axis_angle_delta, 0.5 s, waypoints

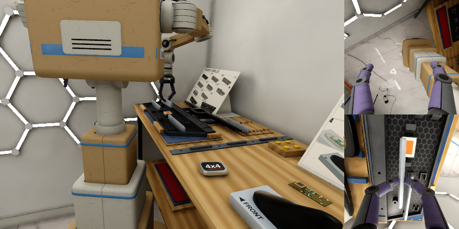R 378 -197 91, -1 0 -100, -41 91 0, 6, tips 0 -12 145, 0 10 146. L 255 257 171, 0 0 -100, 0 -100 0, 126, tips 0 75 146, 0 -74 147. Base. Camera -764 -296 328, 96 5 -27, 6 -100 3

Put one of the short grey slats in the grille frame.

right position: 5.2 10.1 -0.6; rotation: 0.76 -0.52 -0.40 3.8; gripper: 0.0; thumb: 0.0 1.9 -1.0; index: 0.0 -2.8 -1.7
left position: 0.0 0.1 -0.1
base: 0.0 0.0 0.0
